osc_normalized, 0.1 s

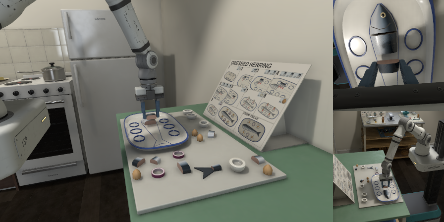R 515 287 67, 1 1 -100, 100 -6 1, 46. Camera 350 -506 327, 27 92 -29, 95 -29 -4

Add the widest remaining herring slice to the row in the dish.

[0.000, 0.000, 0.000, 0.000, 0.000, 0.000, 0.18]
